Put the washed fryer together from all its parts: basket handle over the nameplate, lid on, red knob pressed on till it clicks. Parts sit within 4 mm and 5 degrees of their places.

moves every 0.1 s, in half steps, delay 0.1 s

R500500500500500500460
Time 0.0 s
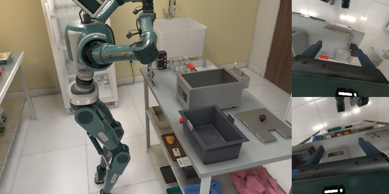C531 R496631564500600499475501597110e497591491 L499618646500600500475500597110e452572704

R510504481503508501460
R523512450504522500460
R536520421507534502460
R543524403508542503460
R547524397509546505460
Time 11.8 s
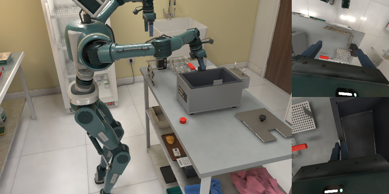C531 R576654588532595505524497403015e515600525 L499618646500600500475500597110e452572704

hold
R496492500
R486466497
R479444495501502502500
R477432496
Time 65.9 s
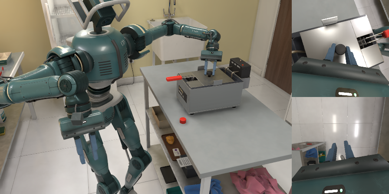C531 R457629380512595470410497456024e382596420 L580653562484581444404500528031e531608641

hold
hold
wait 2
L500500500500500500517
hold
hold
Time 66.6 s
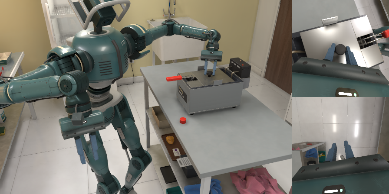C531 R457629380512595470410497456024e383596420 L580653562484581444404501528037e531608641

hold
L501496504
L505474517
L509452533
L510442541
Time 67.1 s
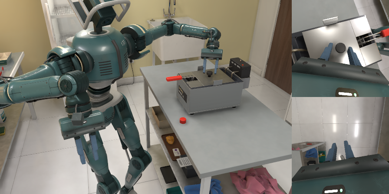C531 R457629380512595470410497456024e383596420 L580650564484581444404501528048e530608641

L510448537
L506468521
hold
hold
L496502495502502499512
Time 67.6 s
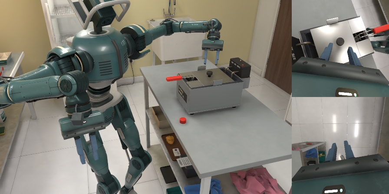C531 R457629380512595470410497456024e383596420 L582641570484581444404501528048e529608642

L478504472508506493500
L456504444516512487500
L439504421521518483500
L433506413525522482500
L430510410525524482500
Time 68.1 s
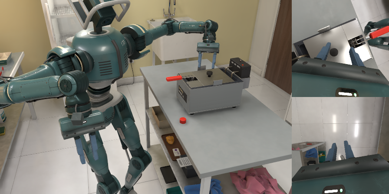C531 R457629380512595470410497456024e383596420 L570642556488590458409506540060e534607638

L429514408526524483500
L430518410526524485500
L430526411526522485500e572486405
L432542415525522488500e569486391
L437558422523522489500e560494386
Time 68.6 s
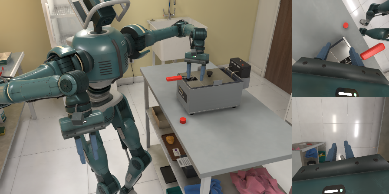C531 R457628380512595470410497456024e383596420 L554647535495598480419507558060e548606622

L446580433520520492500e547510391
L460594447517514493500
L469608459513512495500
L475608469509510496500
L484598481506506498500
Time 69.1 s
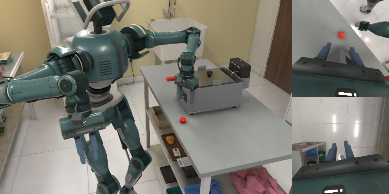C531 R457629380512595470410497456024e382596420 L541674519500600498430501571060e561611592

L492578490
L497546497500500500500
L497518499
L500504500
hold
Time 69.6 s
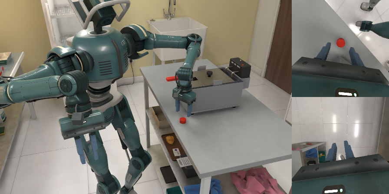C531 R457629380512595470410497456024e382596420 L540685518500600499430500572060e561616589

hold
L501516502
L500534504500502500500
L500548504e499512492
L501548502
L501540502
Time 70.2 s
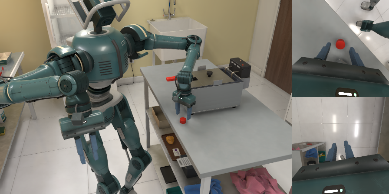C531 R457629380512595470410497456024e383596420 L540692518500600500431500572060e561619588

L499530503
L500516500
hold
L500500500
hold
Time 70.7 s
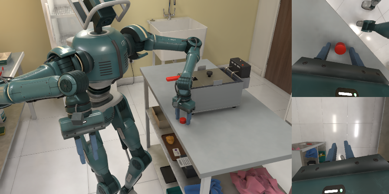C531 R457629380512595470410497456024e383596420 L540697519500600499431500572060e560621588

L500500500502500499460
L500500500502500499460
L500500500500500500460
L500500500500500500460
L500500500500500500460
hold
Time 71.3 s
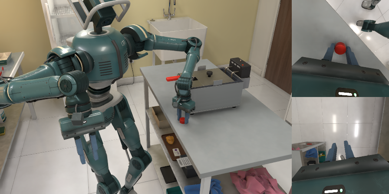C531 R457629380512595470410497456024e383596420 L540697519500600500431500572033e560621588

L500494500
L500466500
L499430498
L502404499
L503392503501498502500
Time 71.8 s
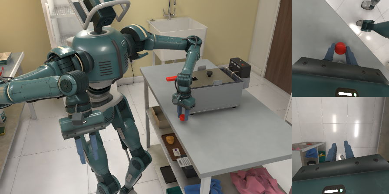C531 R457629380512595470410497456024e383596420 L540688518500600500431500572033e561616590

L509388507501494502500
L517388510501492502500
Re500498500 L526392518500490500500e495452526
L536396525500486500500
L548408535501478502500
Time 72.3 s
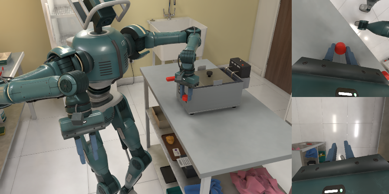C531 R457629380512595470410497456024e383596420 L544662521500600500427500569033e560606594

L564424543501472502500
L579446553500468500500
L586460560502464499500
L589470562502462499500
L592472563502460499500
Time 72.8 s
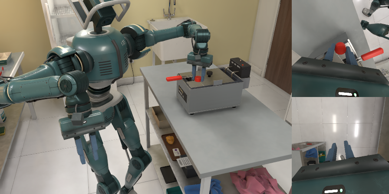C531 R457629380512595470410497456024e382596420 L561644533499600499412500548033e556602607

L591476561500462500500
L592476563500462500500
L592476563502462499500e493492514
L592476563501462497500e495492509
L592476563501460497500e498490501
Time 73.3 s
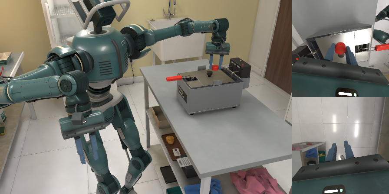C531 R457628380512595470410497456024e382596420 L588636550499600500401499511033e553601614

L589478562502462499500
L591478561502462499500
L591480561502462499500
L587492558501464497500
L578504551501468497500
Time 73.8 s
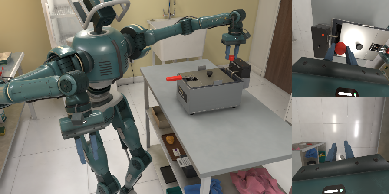C531 R457629380512595470410497456024e382596420 L611630567498600500403498476033e555598609

L561514540501474497500
L541518527501482497500
L522514513
hold
L502500499500500500500
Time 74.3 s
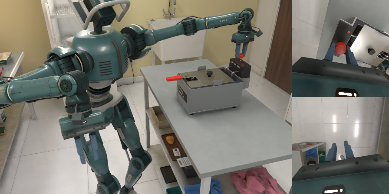C531 R457629380512595470410497456024e383596420 L623633575500600499408499460033e557598604

hold
hold
hold
L501502497
L503506497
L505510496502500499500
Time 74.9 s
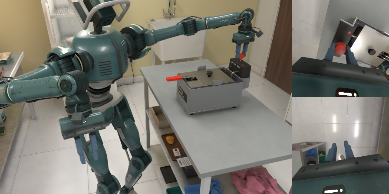C531 R457629380512595470410497456024e383596420 L623634574500600499408499460033e557598604

L505512496
L504512499
L502510499
L501512502
L500512500
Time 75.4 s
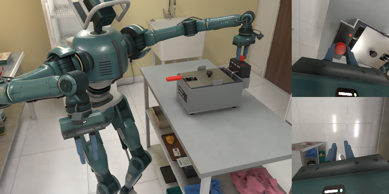C531 R457629380512595470410497456024e383596420 L624637574500600500408500460033e557599603

L500512500
L500512500
L500512500
L500512500
L500514500
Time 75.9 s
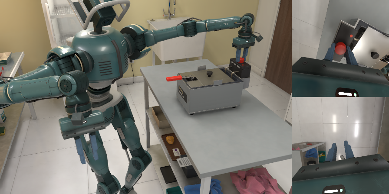C531 R457629380512595470410497456024e383596420 L624639574500600500408500460033e557600604

L500518500
L502502499500500500500
hold
hold
hold
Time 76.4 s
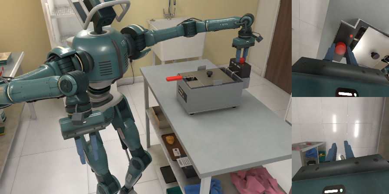C531 R457629380512595470410497456024e383596420 L624639574500600500409500460033e557600604

hold
hold
L500500500498500501517
hold
hold
hold
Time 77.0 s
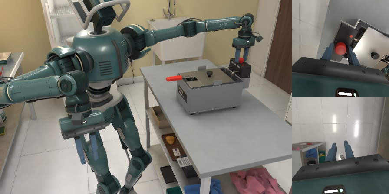C531 R457629380512595470410497456024e383596420 L624639574501600500408500460050e557600604

hold
L500480500
L499454498
L490432497
L476422499
